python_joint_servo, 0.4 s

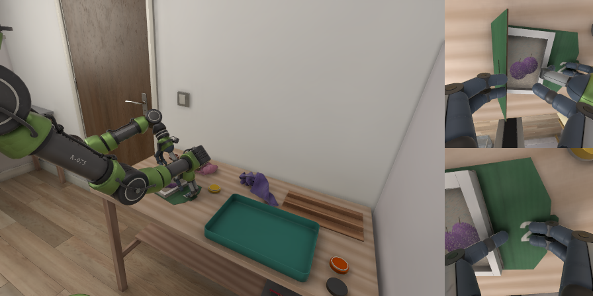R joints -9 34 55 -137 87 -88, 650 -46 762, -1 5 -100, 10 -99 -5, 30, tips 0 -24 130, 12 23 130, -12 23 130. L joints -7 29 80 43 -95 111, 636 73 858, 1 -6 -100, 9 -99 6, 37, tips 0 29 130, 12 -25 130, -12 -26 131. Torso joints 570. Base. Camera 77 -766 1412, 68 61 -41, 68 -73 6
right.servo_j([-0.162, 0.599, 0.962, -2.399, 1.521, -1.531])
right.gripper.move(0.030)
right.move_thumb(0.000, -0.024, 0.130)
right.move_index(0.012, 0.023, 0.130)
right.move_middle(-0.012, 0.023, 0.130)
left.servo_j([-0.116, 0.501, 1.400, 0.744, -1.666, 1.946])
left.gripper.move(0.037)
left.move_thumb(0.000, 0.029, 0.130)
left.move_index(0.012, -0.025, 0.130)
left.move_middle(-0.012, -0.026, 0.131)
torso.move(0.570)
base.move(0.000, 0.000, 0.000)

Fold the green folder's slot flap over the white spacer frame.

right.servo_j([-0.161, 0.600, 0.940, -2.391, 1.512, -1.542])
right.gripper.move(0.031)
right.move_thumb(0.000, -0.025, 0.130)
right.move_index(0.012, 0.025, 0.133)
right.move_middle(-0.012, 0.024, 0.132)
left.servo_j([0.031, 0.494, 1.428, 0.922, -1.735, 1.889])
left.gripper.move(0.040)
left.move_index(0.012, -0.028, 0.131)
left.move_middle(-0.012, -0.029, 0.131)
